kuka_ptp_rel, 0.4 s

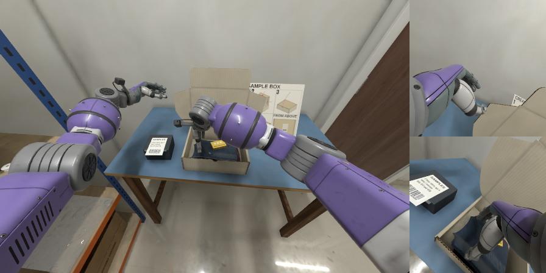R joints 90 19 -67 83 40 -83 55, 598 -26 119, -12 0 -99, 99 2 -12, 83, tips 15 -2 124, 21 95 125, 4 96 125, -13 97 122. L joints 92 12 -12 29 85 -48 -1, 784 115 276, 20 -92 -35, -98 -16 -14, 42, tips 15 -18 124, 21 -75 126, 4 -76 125, -12 -76 122. Torso joints 441. Base. Head -6 41. Camera 166 -9 533, 75 -8 -66, -10 -99 0

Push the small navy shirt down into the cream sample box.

R: PTP_REL {A1 -2.44, A2 -1.08, A3 -0.97, A4 -1.95, A5 -2.83, A6 1.90, A7 2.08}
R: GRIP(83.3)
L: PTP_REL {A1 -0.03, A2 0.03, A3 0.01, A4 0.07, A5 -0.01, A6 -0.02, A7 0.04}
L: GRIP(42.0)
